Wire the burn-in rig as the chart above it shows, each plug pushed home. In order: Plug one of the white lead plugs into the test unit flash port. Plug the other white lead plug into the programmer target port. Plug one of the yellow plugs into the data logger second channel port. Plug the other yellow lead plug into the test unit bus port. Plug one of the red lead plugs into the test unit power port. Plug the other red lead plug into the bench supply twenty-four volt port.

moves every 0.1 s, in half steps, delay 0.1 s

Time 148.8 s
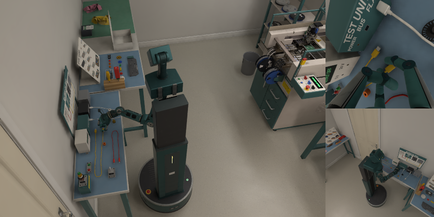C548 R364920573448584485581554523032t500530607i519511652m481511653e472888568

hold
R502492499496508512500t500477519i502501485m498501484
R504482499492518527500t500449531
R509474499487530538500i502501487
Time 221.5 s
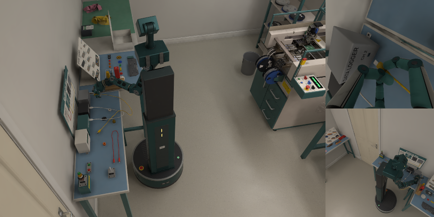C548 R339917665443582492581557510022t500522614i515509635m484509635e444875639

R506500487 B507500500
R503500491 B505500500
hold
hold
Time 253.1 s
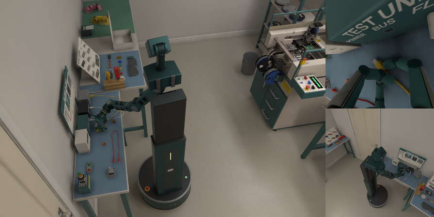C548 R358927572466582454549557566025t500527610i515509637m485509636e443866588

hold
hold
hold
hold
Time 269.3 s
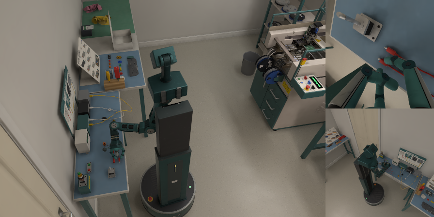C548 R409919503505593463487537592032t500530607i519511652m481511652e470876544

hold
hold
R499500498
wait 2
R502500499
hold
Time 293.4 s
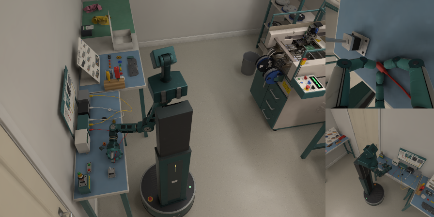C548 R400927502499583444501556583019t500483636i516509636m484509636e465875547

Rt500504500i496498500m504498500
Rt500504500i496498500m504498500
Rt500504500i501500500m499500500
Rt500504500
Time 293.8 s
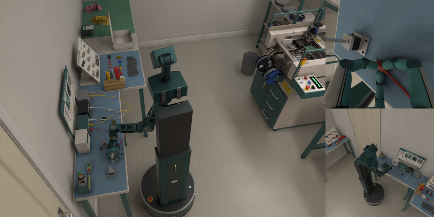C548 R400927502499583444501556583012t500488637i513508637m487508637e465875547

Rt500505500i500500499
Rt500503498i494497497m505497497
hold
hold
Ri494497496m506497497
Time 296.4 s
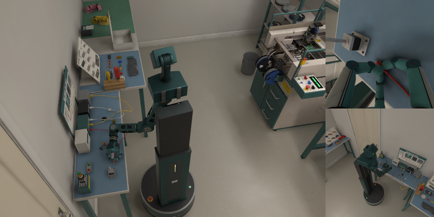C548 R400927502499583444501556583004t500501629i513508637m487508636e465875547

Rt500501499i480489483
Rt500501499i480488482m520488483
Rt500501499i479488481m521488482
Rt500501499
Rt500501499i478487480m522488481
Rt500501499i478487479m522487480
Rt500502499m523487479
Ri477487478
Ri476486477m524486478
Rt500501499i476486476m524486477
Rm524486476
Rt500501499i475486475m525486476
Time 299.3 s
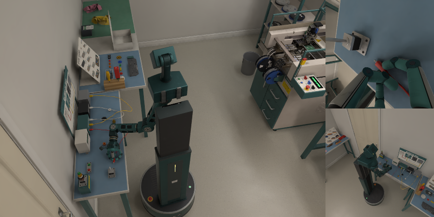C548 R400924503499583444501556583023t500529606i513508637m487508636e467875547

R498418569469536504500
R489420589463550505500
R479430595466558506500
R458450593476564507500
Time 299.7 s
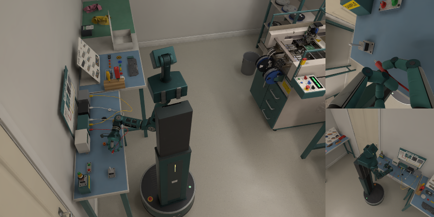C548 R398908517479569431520572566023t500529606i513508637m487508636e479878550

R439466589484568506500
R421482586493570504500
R408494585500570500500
R408514578509568489500
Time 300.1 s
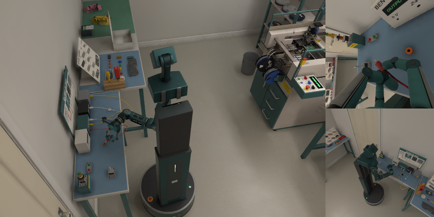C548 R384901535446562443544579543023t500529606i513508637m487508636e483879550

R411532569513566479500
R424548548516560473500
R438558529514552471500
R452550510513540477500
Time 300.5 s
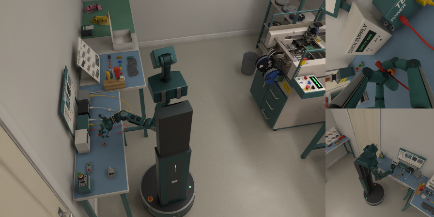C548 R367909548439575474571566525023t500529606i513508637m487508636e477878550

R462540497511528481500
R467528491507514488500
R468520492504506495500
R471516493
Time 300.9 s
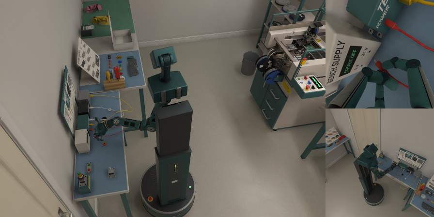C548 R359917548445583489581556515023t500529606i513508637m487508636e470876549

R474512493
R483506497
hold
hold
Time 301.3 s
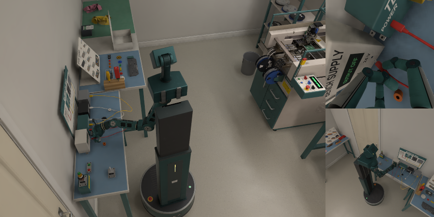C548 R355919547445583489581556515023t500529606i513508637m487508636e466875549

hold
hold
hold
R493500500500502500500
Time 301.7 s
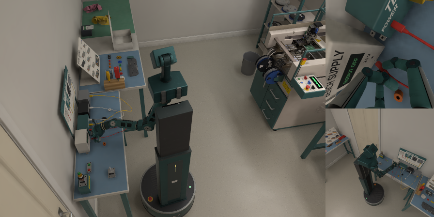C548 R355919547445583490581556515023t500529606i513508637m487508636e466875549

R486498500
R486498500
R490500499
R494500499
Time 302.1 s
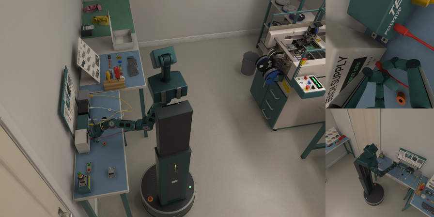C548 R352919547445583490582556515023t500529606i513508637m487508636e464874549

hold
hold
hold
R493498500
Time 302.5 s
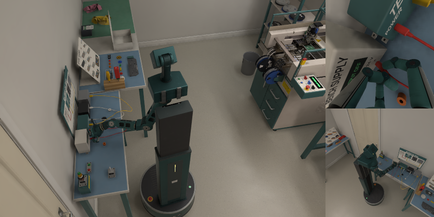C548 R352919547445583490582556515024t500529606i513508637m487508636e463874549

R490498499
hold
R492498498
hold
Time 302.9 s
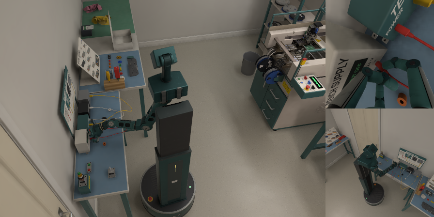C548 R352919547445583490582556515024t500529606i513508637m487508636e463874549

hold
hold
R489498498
R486496497
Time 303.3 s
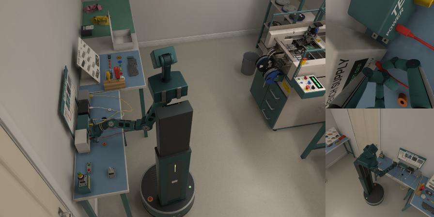C548 R351919547445583490582556515024t500529606i513508637m487508636e462874549

R484496498
hold
hold
hold
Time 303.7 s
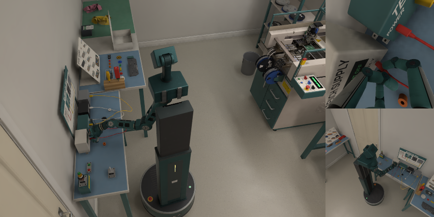C548 R351919547446583490582555515024t500530606i513508637m487508636e462873549

hold
R492498498
R496500501
hold
hold
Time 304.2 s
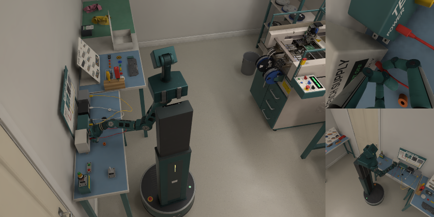C548 R351919547445583490582556515023t500529606i513508637m487508636e462874549

hold
Ri485491487m515491488
Ri518511509m482511509
Rm483510509
R497500499i520512509m480511509
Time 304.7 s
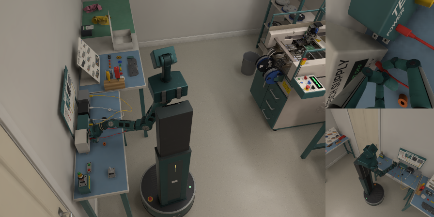C548 R351919547445583490581556515029t500529606i517510640m483510639e462873549

Ri502501506m498501506
Ri491495504m509495504
Ri490494504m510494504
Ri492495503m508495503
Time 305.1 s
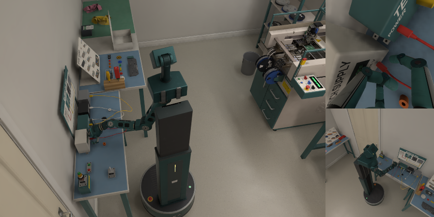C548 R351919547445583490582556515041t500530606i525514649m476514649e462874549

Ri496498503m504498503
hold
hold
hold
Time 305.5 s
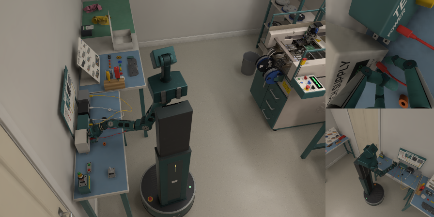C548 R351919547445583490582556515033t500529606i520511652m481511652e462874549

R511498502
R522494504
R528494506
R525494505
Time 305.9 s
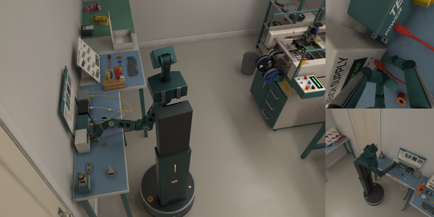C548 R354918548445583490582556515032t500530606i519511652m481511652e466875549

hold
R506498501
R500500500
hold
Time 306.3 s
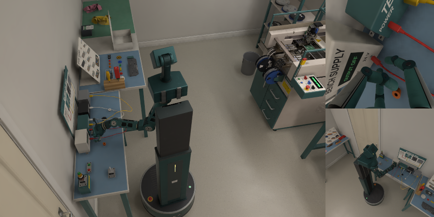C548 R356918548445583490581556515032t500529606i519511652m481511652e468876549

Ri491495500m509495500
Ri479488488m522487487
Ri478487486m522487486
Ri479488484m521488484
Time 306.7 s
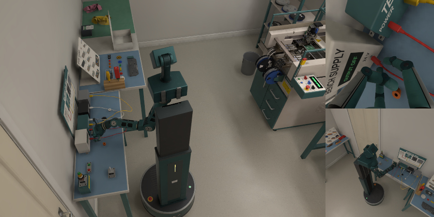C548 R356918548445583490582556515017t500530606i509505649m491505649e468876549

Ri480488484m520488484
Rm520488483
Ri480488484
hold
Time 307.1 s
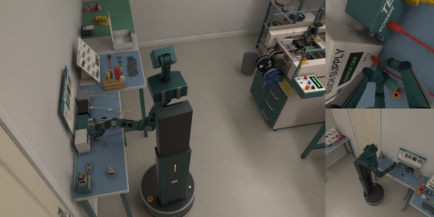C548 R356918548445583490582556515016t500529606i509505648m492504647e468876549

hold
Rm519489484
hold
hold
R497498499
R494498499
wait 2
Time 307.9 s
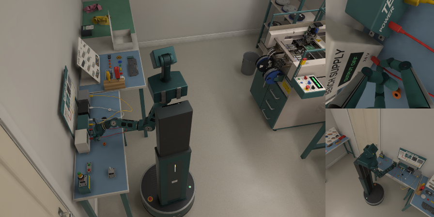C548 R356918548445583490582556515016t500529606i509505648m492505647e467875549

hold
R492500498
R489502498
R486502497
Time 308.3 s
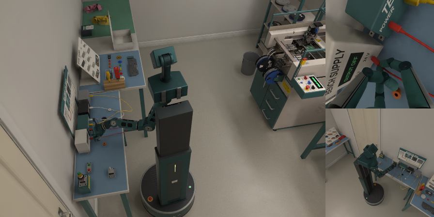C548 R356918548445583490582556515016t500529606i509505647m492505647e467875549

R481498496
R476496497
R473494496
hold
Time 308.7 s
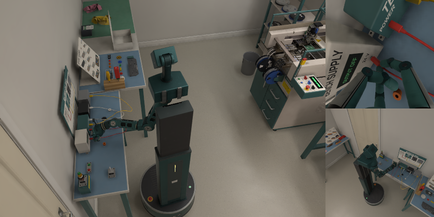C548 R355918548445583490582555515016t500529606i509505647m492505647e465875549

hold
hold
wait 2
R489498498
R494500499
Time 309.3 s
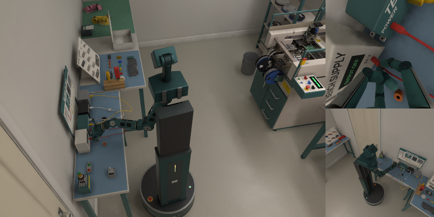C548 R354919548446583490582555515016t500529606i509505647m492505646e465875549

R496502501
hold
R494500499
hold
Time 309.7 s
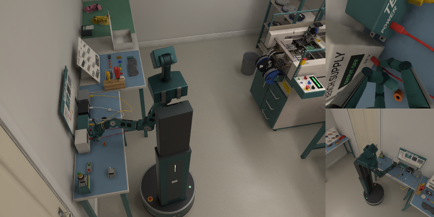C548 R355919548445583490582556515016t500530606i508505647m492505646e466875549

Ri497498497m503498497
Ri511506498m489506498
hold
Ri511506498m489506498
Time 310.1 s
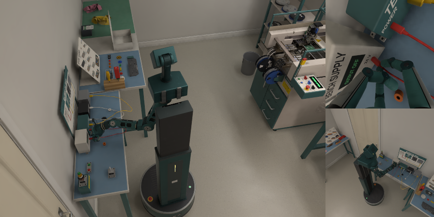C548 R354919548445583490582556515025t500529606i515508645m486508644e465875549

Ri510506503m490506503
Ri503502506m497502506
Ri497499504m503498504
Ri496498504m505497504
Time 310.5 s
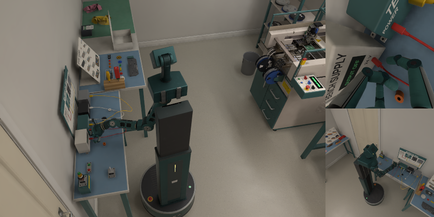C548 R354919548445583490581556515036t500529606i522513650m479512649e465875549

Rm503499503
Rm500500503
Ri499500501
hold
hold
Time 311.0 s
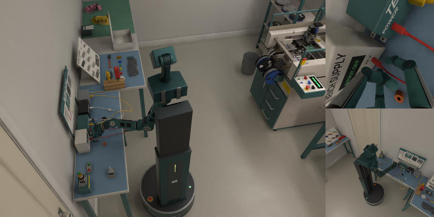C548 R354919548445583490582556515032t500530606i519511652m481511652e465875549

R511480502
R522456504499500503500
R542434508501502512500
R559420509502504521500
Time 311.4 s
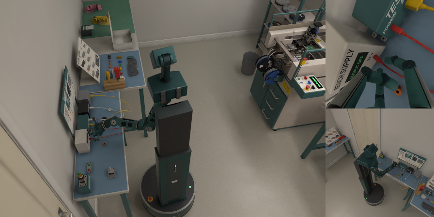C548 R358911549442581490580559514032t500529606i519511652m481511652e471877548

R574410511504504528500
R580408512506506534500
R574420511504506531500
R560436511504506524500
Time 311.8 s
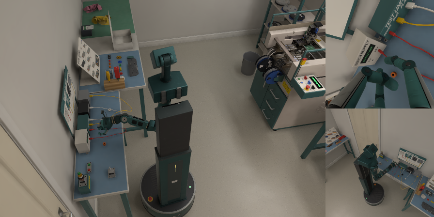C548 R373892551426567495566574514032t500530606i519511652m481511652e491880546

R532462508503504515500
hold
hold
hold
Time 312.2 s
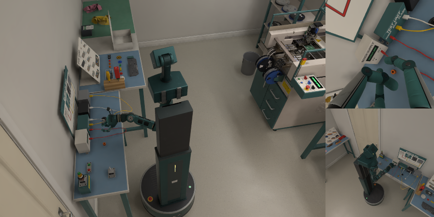C548 R377887552422562497561578513032t500529606i519511652m481511652e497880545

hold
R502498499
Rt500489523i516509500m484509500
Rt500475536i523513504m476514504
